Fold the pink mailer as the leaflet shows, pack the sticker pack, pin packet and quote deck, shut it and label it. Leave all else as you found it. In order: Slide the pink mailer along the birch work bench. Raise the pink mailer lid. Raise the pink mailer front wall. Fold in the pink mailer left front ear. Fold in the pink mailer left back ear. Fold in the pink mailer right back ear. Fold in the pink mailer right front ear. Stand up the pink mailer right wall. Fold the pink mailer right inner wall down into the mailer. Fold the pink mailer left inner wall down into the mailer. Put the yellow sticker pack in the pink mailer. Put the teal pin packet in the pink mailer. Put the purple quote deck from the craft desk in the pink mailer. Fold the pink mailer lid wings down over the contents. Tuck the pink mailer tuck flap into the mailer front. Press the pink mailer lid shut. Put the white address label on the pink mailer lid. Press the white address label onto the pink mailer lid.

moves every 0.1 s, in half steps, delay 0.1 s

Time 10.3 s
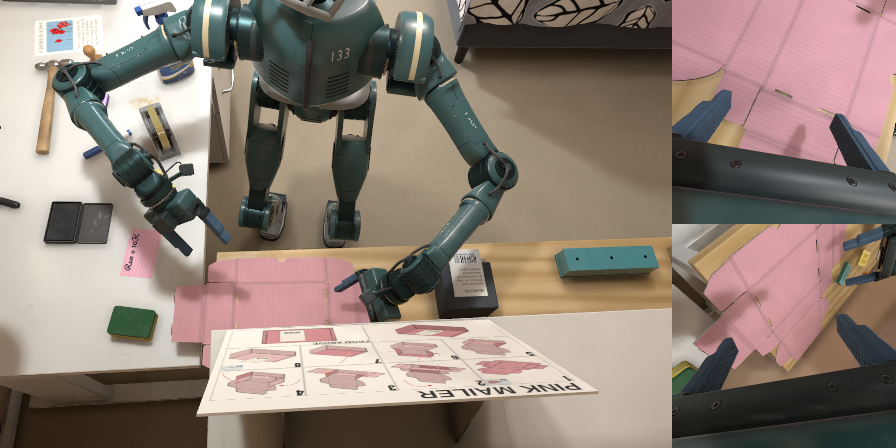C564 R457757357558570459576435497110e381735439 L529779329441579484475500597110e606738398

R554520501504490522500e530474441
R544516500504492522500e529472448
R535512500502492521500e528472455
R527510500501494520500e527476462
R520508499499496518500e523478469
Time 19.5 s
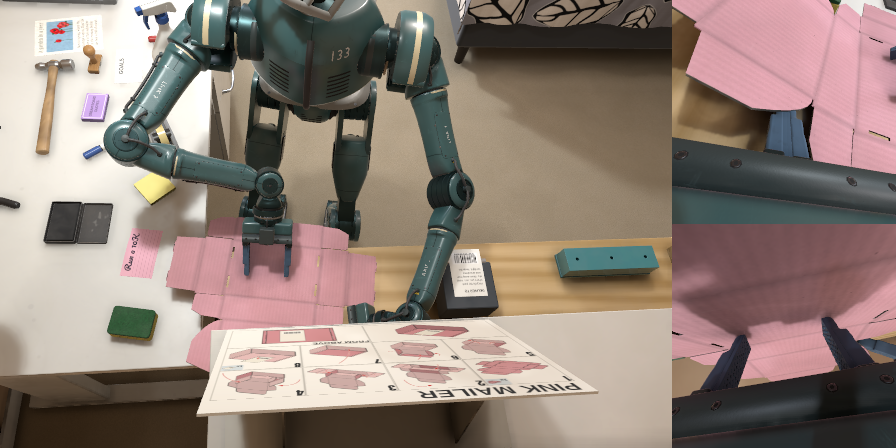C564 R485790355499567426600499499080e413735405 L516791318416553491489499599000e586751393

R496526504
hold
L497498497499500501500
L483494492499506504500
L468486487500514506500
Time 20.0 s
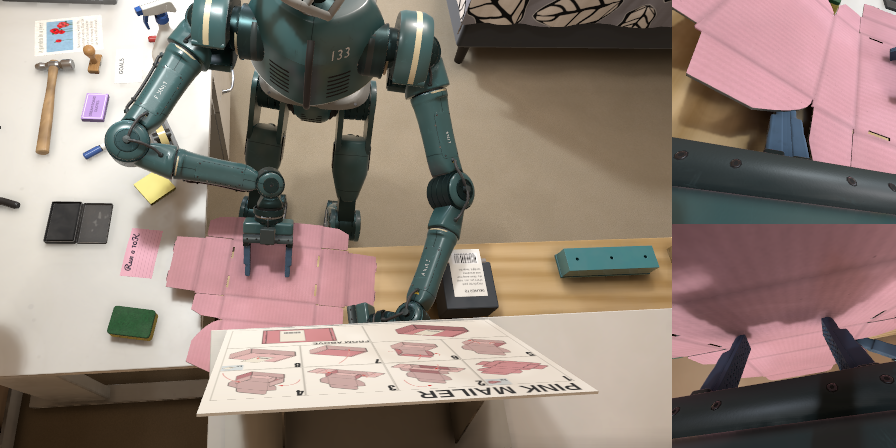C564 R485790355499566425600500499080e413735405 L516791318416553491490500599000e586751393

L464474494499514513500
R495528506 L471462505500512524500
L483444528500512533500
L491428549500512538500
L497432565503512532500
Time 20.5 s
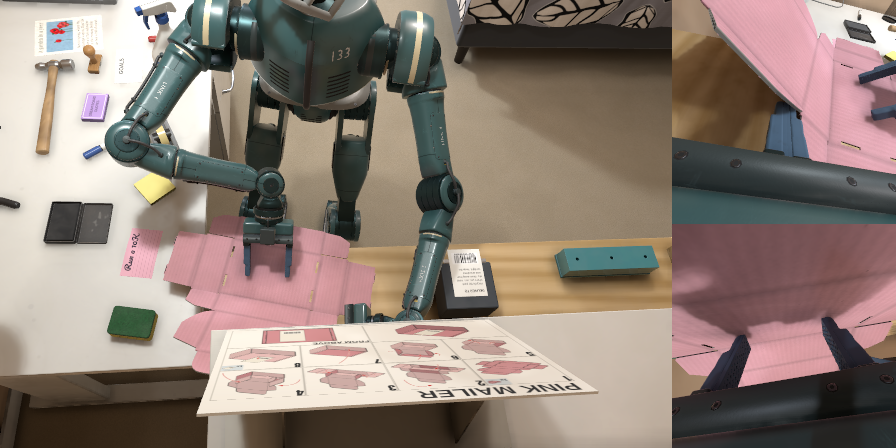C564 R485790355499566425600499499080e413735405 L510781321406535501501500600000e579749391

L499444575502512524500
R495528506507500501500 L501462585502510515500
L501480588
L502500589
L502516586
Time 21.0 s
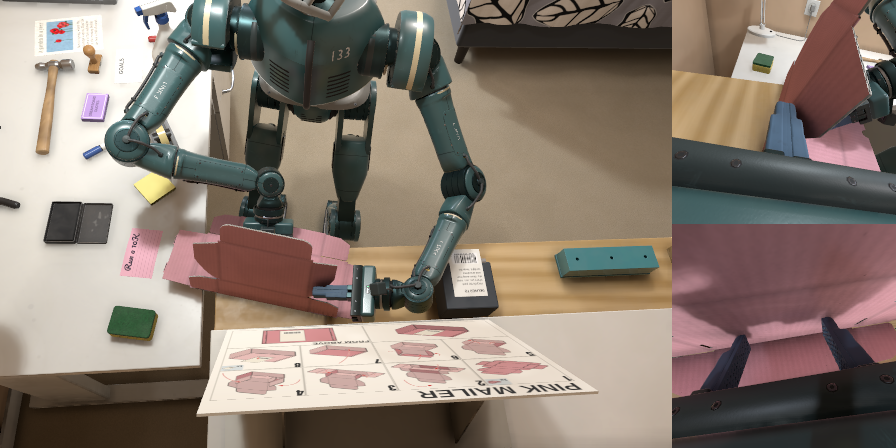C564 R485790355500566425600499499080e413735405 L512769341402521506507501600000e596758403

L502524575e544512546
L502528559503502500500
L500520535
L501516514
L498502479
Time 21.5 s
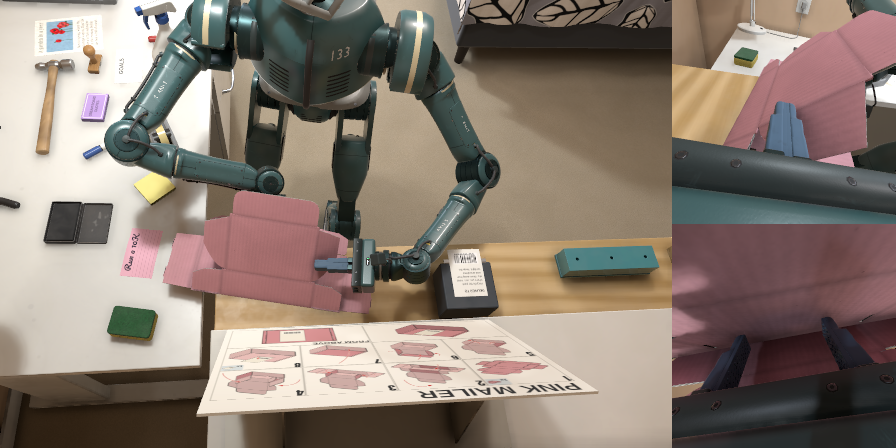C564 R485790356500565424600499499080e412735405 L512772355402520505506501600000e608761414

R497528500 L496490442
L493492410
L494496397498498496500
L506506399498496493500
L525514411498498487500
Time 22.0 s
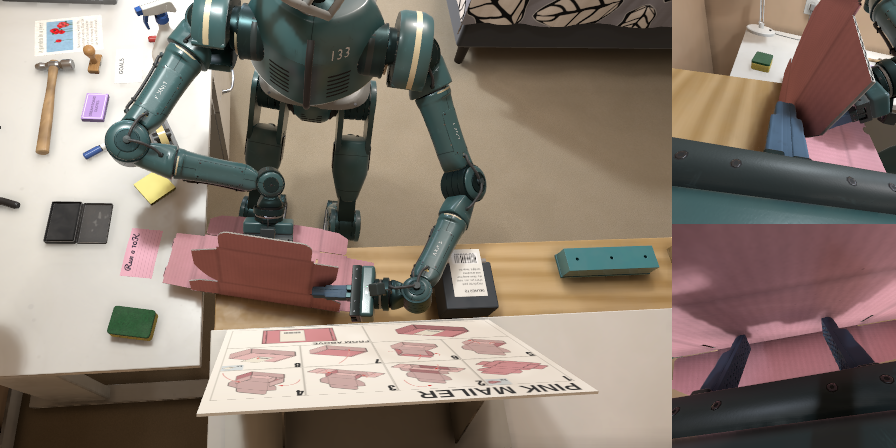C564 R485790355500565424600500499080e413735405 L511771337403522507507500600000e596758403

L559510451499500477500
R496528504510500501500 L587502494499500469500
R496528504518502501500 L580502541499500466500
R494530503527504500500 L551504577499500466500
R494532503530502500500 L533508603499500466500
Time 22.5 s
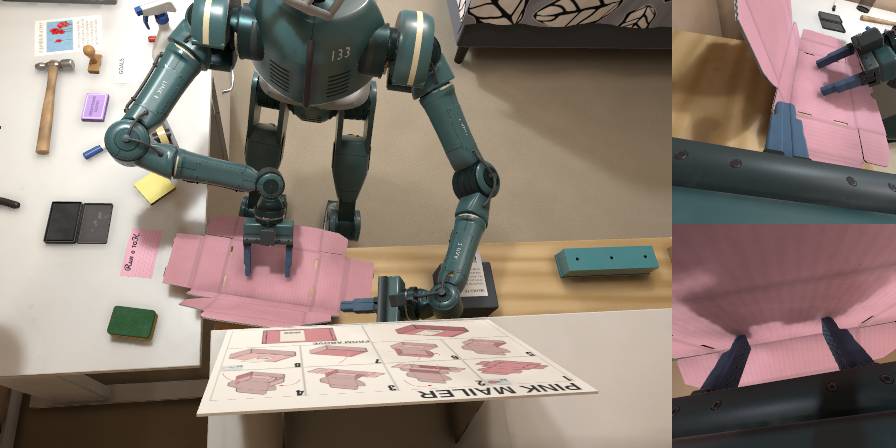C564 R485790355499570428600500498080e413735405 L528772335411545507507500600000e600749399

R494532503531502499500 L522508618499500466500
R493532505533504500500 L504512620500492476500
R493532505534504499500 L484518618502482489500
R493534505534506499500 L465520615501476499500
R493534505533506500500 L454522612502472504500
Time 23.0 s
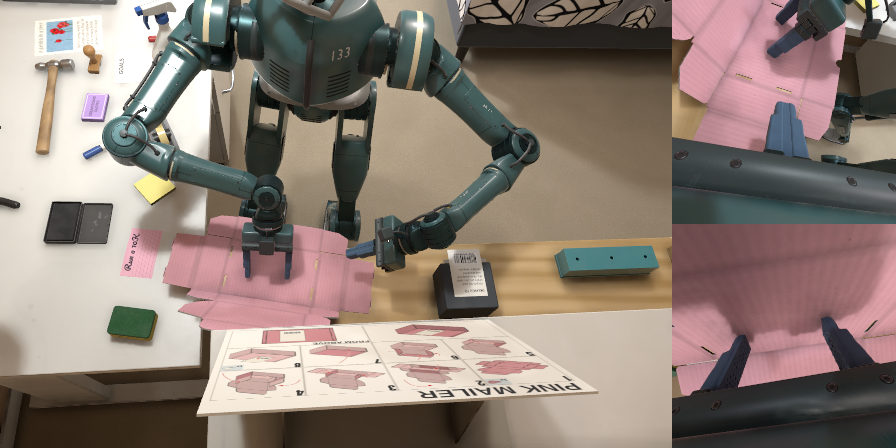C564 R485791355499585447600499498080e414730403 L530774366423564498497500600000e624743418

R493532505531506499500 L453524601503472506500
R493532505528508499500 L458528589502474504500
R493532505525508499500 L458534578500476506500
R493532507528508499500 L454548561499478510500
R493530507530508500500 L454558544498480514500
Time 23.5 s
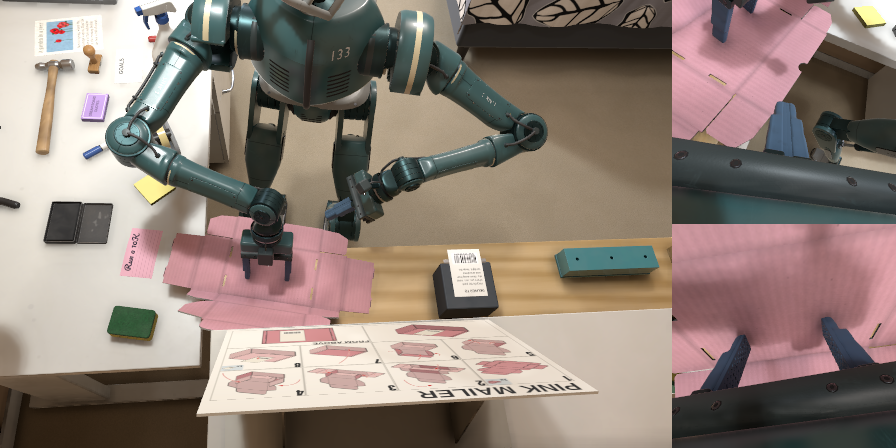C564 R485791355499594466600499496080e416729402 L518783391424561477472501596000e630743430

R493530507530508500500 L459556530496482513500
R493530507528508499500 L468546520496486510500
L485526508497492506500
R495528509508506500500
L500502497
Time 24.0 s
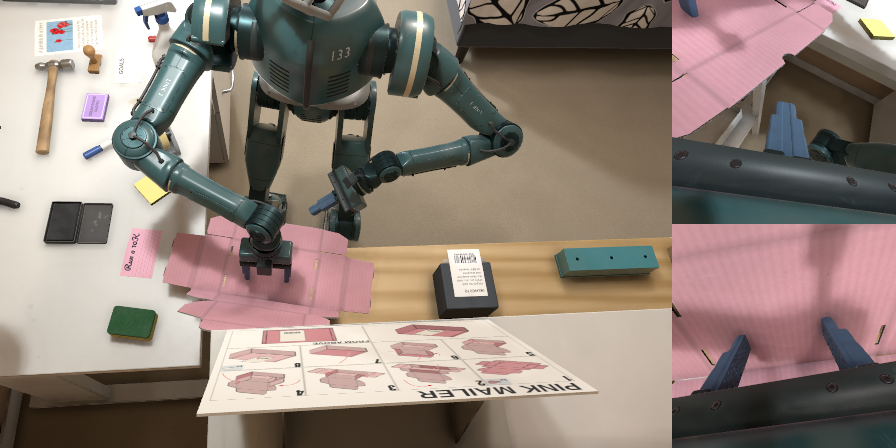C564 R485791355500599484600499495080e420728400 L510794398422553466460500592000e624760440

hold
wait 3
L498502496
hold
hold
L500504497
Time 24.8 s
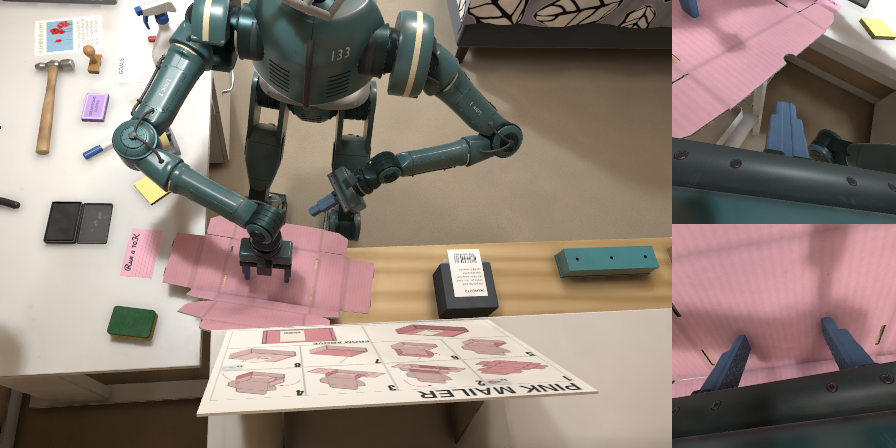C564 R485791355500599484600500495080e420728400 L510794398422553466460500592000e624760439

L504524484501506499500
L506542467501512499500
L504536457500508500500
L500518462e494490468
L497502473
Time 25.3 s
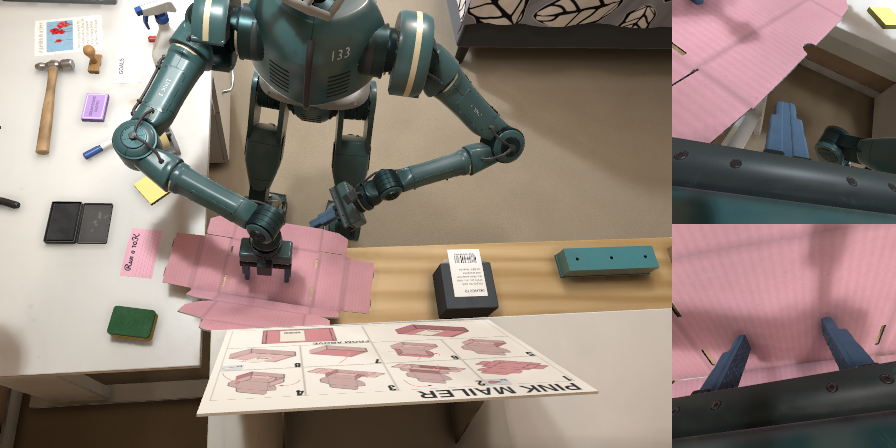C564 R485791355500599484600500495080e420728400 L511801391420553471465500594000e624758434

L499490483
L500476494501500496500
L500460494502502491500
L498456490505504486500
L499458483506510481500
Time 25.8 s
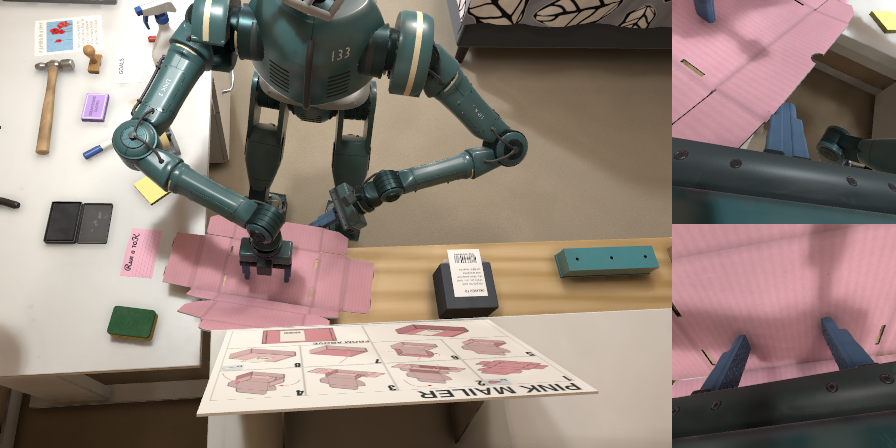C564 R485791355499599484600500494080e420728400 L511795388423557473466499594000e624755429

L499460475505516480500
L500464470502522480500
L499470466502528480500
L500474462502532483500
L498478458501536490500
